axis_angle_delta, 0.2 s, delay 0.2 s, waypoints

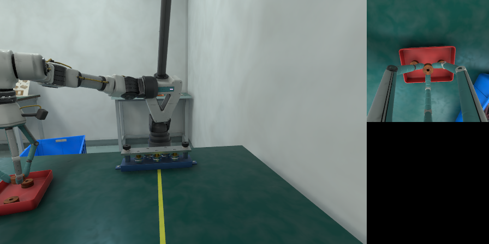R 675 -580 57, 0 0 -100, 81 -58 0, 24, tips 0 -18 199, 16 9 200, -16 10 200. Base. Camera 1295 -349 329, -90 37 -24, 38 93 0

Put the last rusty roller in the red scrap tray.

position: 0.0 0.0 -3.1; rotation: 0.48 -0.29 -0.83 0.7; gripper: 1.0; thumb: 0.0 1.0 -0.3; index: -1.5 -0.9 -0.6; middle: 1.6 -0.7 -0.5
base: 0.0 0.0 0.0
